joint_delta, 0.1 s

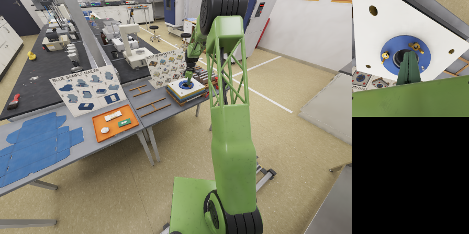R joints -11 43 90 0 47 113, 914 171 119, -1 0 -100, -98 21 1, 0. Torso joints 586. Base. Head 5 49. Camera 18 202 704, 66 6 -75, 9 -100 0

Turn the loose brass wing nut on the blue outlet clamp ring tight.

R514498508500494486501 B500500500
